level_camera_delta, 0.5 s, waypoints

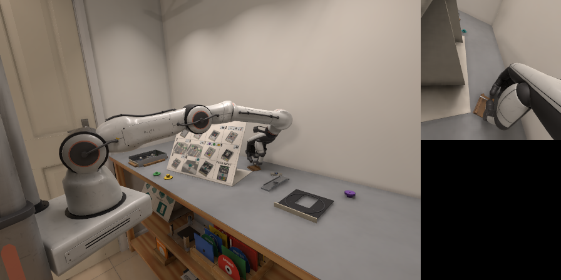R 199 398 1058, -16 99 -2, -33 -3 94, 4, tips 24 48 155, 25 85 157, 9 62 105, -14 57 94, -30 55 85. Base. Camera 419, -2 23 97, 100 7 0

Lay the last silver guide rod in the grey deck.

R499512501501500499499t500500500i501500500m500500500r500500500l500500500 B500500500
